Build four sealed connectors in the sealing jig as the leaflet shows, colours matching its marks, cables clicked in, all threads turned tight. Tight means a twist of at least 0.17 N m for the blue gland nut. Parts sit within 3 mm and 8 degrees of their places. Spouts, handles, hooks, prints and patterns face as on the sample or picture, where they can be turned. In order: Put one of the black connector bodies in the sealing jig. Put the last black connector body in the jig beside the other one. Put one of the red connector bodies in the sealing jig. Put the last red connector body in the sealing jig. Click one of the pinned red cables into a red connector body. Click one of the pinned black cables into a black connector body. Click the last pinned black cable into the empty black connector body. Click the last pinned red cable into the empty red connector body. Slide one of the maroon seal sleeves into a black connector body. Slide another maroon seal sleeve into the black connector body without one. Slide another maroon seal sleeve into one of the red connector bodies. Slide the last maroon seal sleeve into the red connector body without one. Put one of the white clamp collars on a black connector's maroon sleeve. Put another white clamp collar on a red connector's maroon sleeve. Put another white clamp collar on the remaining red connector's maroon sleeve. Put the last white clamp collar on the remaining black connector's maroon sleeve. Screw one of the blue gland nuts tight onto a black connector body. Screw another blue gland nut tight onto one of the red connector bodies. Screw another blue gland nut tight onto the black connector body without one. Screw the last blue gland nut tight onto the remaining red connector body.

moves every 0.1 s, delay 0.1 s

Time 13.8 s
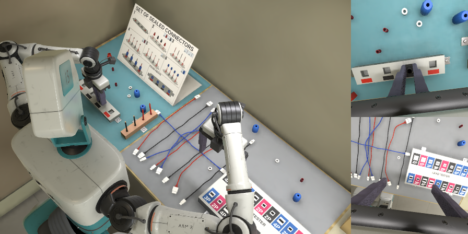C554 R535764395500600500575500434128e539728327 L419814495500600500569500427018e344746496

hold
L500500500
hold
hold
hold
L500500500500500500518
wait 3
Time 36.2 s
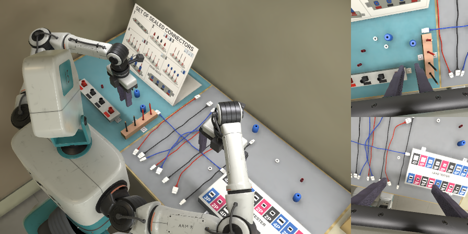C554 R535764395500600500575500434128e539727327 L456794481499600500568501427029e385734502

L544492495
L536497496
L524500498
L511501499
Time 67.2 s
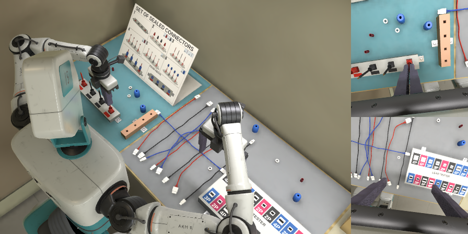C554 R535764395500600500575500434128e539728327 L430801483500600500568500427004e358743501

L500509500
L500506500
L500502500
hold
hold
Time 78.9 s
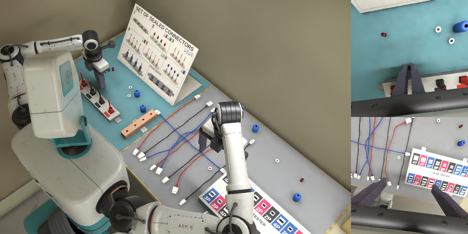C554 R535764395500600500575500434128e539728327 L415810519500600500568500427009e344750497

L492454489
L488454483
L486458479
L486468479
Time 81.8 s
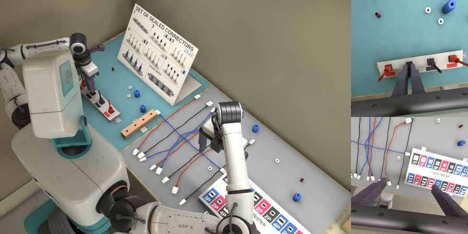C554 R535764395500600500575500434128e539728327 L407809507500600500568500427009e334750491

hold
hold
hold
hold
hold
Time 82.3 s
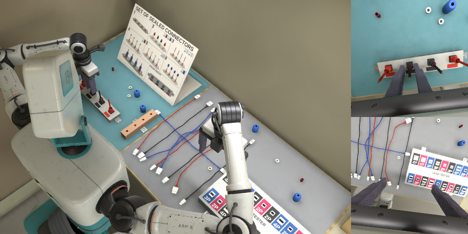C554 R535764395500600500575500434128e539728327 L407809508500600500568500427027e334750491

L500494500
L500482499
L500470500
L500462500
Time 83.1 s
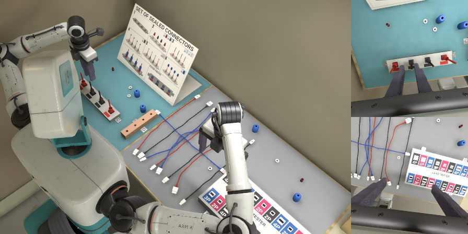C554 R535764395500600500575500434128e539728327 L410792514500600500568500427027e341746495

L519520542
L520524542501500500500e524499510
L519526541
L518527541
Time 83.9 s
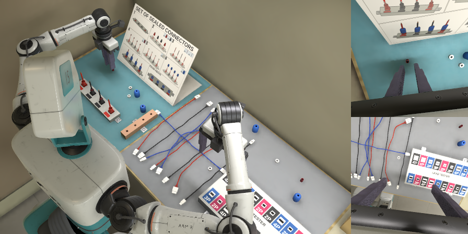C554 R535764395500600500575500434128e539728327 L424811546500600499568500427027e363749503

hold
hold
L501511500
L502520500
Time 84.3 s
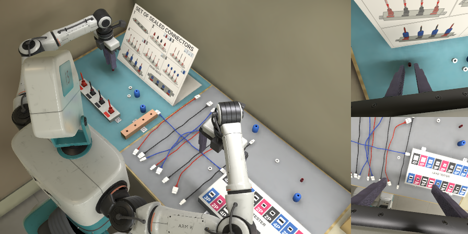C554 R535764395500600500575500434128e539728327 L424813546500600500568500427027e363750503

L501516500
hold
hold
hold
L500500500500500500473
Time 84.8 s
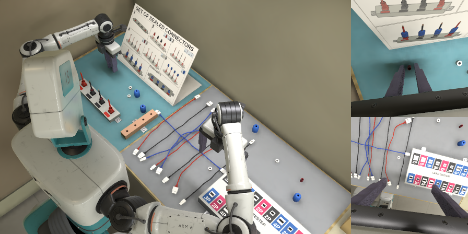C554 R535764395500600500575500434128e539728327 L425817546500600500568500427027e363752503

hold
hold
hold
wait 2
L499498499
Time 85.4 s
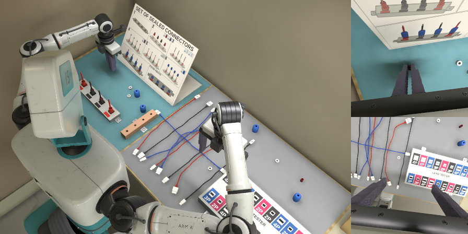C554 R535764395500600500575500434128e539728327 L425817546500600500568500427009e363752503

L495487495
L488474489
L479468481
L472467474
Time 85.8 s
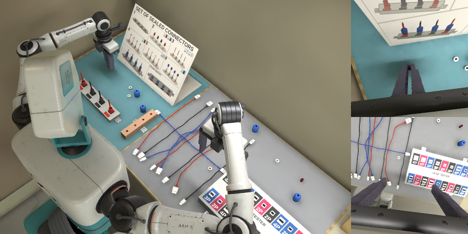C554 R535764395500600500575500434128e539728327 L419808542500600501568501427009e356749501

L468467471e464491487
L466468469e466493486
L466469468e469495485
L467471470
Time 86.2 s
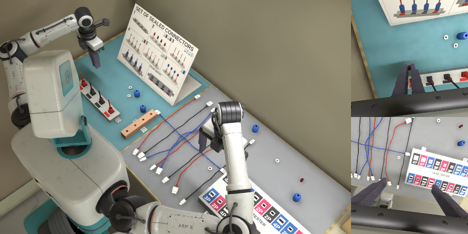C554 R535764395499600500575500434128e539728327 L405793528501600501568501427009e340746495

L472476474
L478482480
L488490489
hold
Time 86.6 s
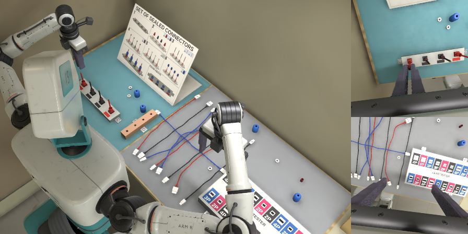C554 R535764395500600500575500434128e539728327 L396786520500600501568500427009e333747490

L500500500
hold
L500502500
L500510500
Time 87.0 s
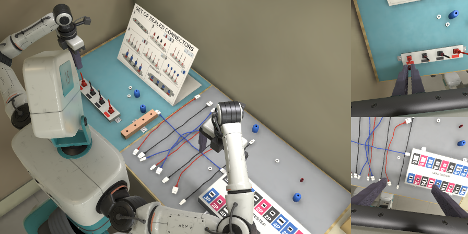C554 R535764395500600500575500434128e539728327 L396786519500600500568500427009e333747490

L500518500
L499517501
L499514501
L500515500
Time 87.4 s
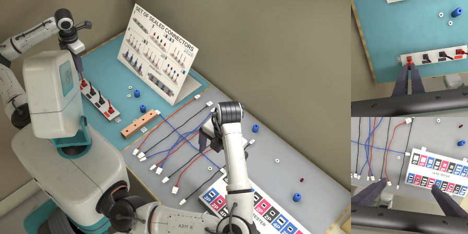C554 R535764395500600500575500434128e539728327 L396792520500600500568500427009e331748489

L500518500
L500522500
L499525500
L500523500
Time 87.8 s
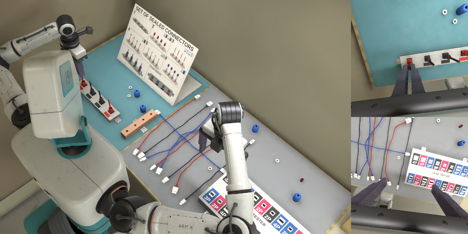C554 R535764395500600500575500434128e539728327 L396800520500600500568500427009e330750488

L500520500
L500516500
L500512500
hold
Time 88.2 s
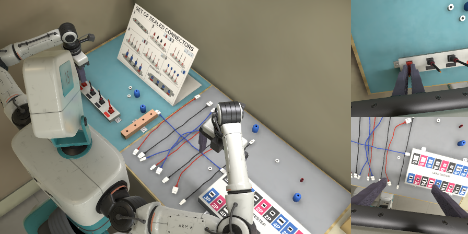C554 R535764395500600500575500434128e539728327 L396808520500600500568500427009e329751487

L500503500
hold
hold
L500500500
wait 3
L500500500500500500511
hold
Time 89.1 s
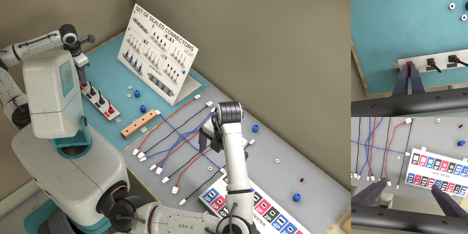C554 R535764395500600500575500434128e539728327 L396808520500600500568500427009e329751487

hold
hold
L500495500
L500481500
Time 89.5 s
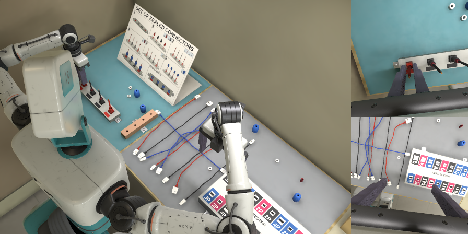C554 R535764395500600500575500434128e539728327 L396808519500600500568500427020e329751487

L501467499
L503458497
L508456492
L519460482
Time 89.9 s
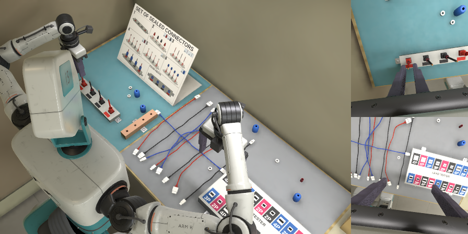C554 R535764395500600500575500434128e539728327 L399788517500600500568500427020e332748490

L528464473
L531467469
L531470469e528480512
L530474471e527477509
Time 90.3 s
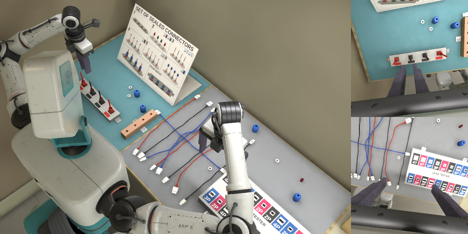C554 R535764395500600500575500434128e539728327 L412774504500600501568501427020e344742496

L524480477e522481506
L512491488
L503498497
hold
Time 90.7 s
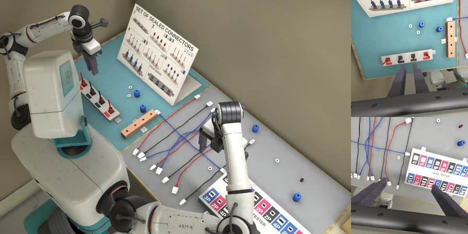C554 R535764395500600500575500434128e539728327 L417770499500600501568501427020e350737498

hold
B500500502
B500500512
B500500526
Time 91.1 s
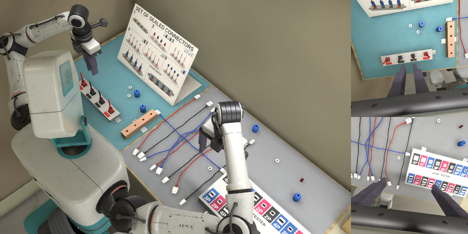C554 R535764397499600500576500435128e540728329 L415770499500600500569500428020e348737497

R499500501 L499501500 B500500541
B500500553
R500500501 L499500500 B500500562
R500500501 B500500568
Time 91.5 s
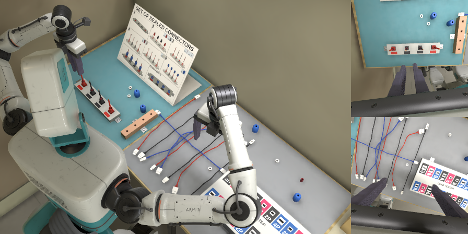C554 R530764415499600500585500447128e546728349 L396771498500600500579500439020e330737485

L499500500 B500500570
B500500569
R500500500 B500500564
B500500556
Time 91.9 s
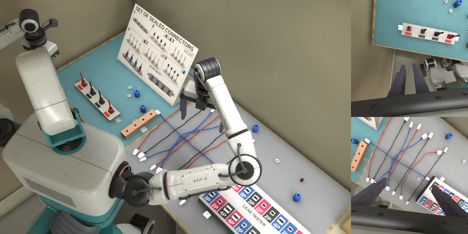C554 R518764441500600500595500468128e549728377 L369771490500600500591500459020e310737465

B500500544
L501500500 B500500530
R501500499 B500500515
L502500501
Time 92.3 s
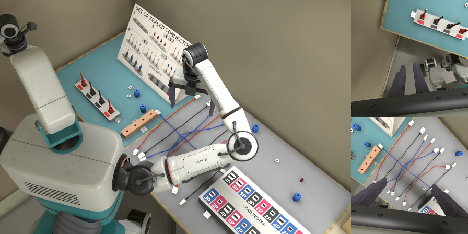C554 R513764449500600500597500476128e548728390 L360771486500600500594500466020e302737454

R501500499
L500500500
hold
hold
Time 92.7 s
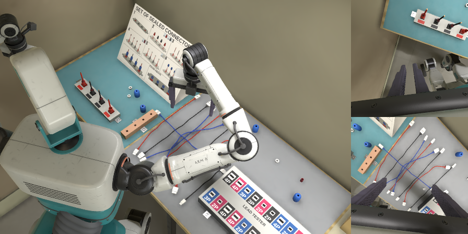C554 R514764448500600500597500476128e549728390 L361771487500600500594500466020e302737454

hold
R514501497500504500460
R529502495500509500460
R541505492500511500460e506511480
R547507491500511500500e505509476
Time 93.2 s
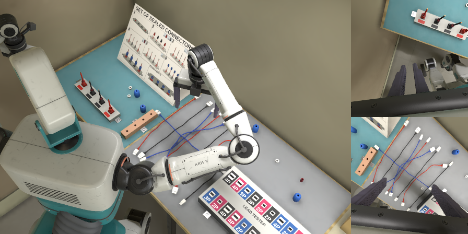C554 R522765447499600500595501467128e551731385 L361771487500600500594500466020e302737454

R549508490500512500460e503506476
R549510489500513499460e503509479
R549512488500513499460e503511482
R548513487500514499460e502510484
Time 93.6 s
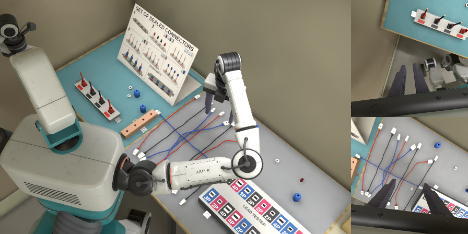C554 R543769443499600500587501450056e552735375 L361771487500600500594500466020e302737454

R547514486500515499500e501510485
R546515485500515499500
R546516484500515499500
R545517483500516499500
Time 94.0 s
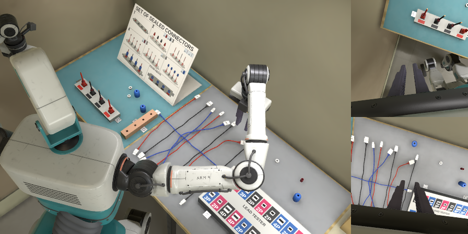C554 R567776436499600500571501430027e553741369 L361771487500600500594500466020e302737454

R544518481500516499500
R543518480500516499500
R542519479500516499500
R541521479500515499500
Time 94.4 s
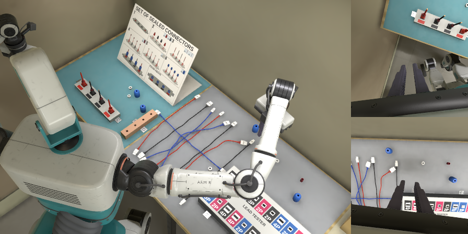C554 R584783428499600500555501416027e553745366 L361771487500600500594500466020e302737454

R540522478500514498500
R539522477499514498500
R538524477500514499500
R537526478500513499500
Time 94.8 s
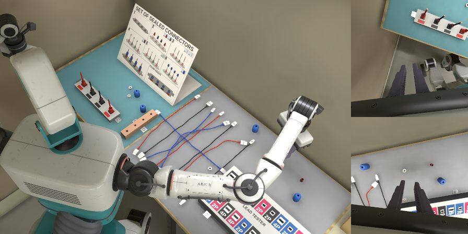C554 R601793418499600500535500406027e553747365 L361771487500600500594500466020e302737454

R535529478500511499500
R532531481500511499500
R523529486500511499500
R514524492500510499500
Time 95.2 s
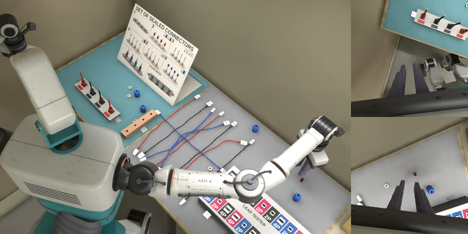C554 R616806409499600500517500402027e554747369 L361771487500600500594500466020e302737454

R507514498500506499500
hold
R500500501
hold
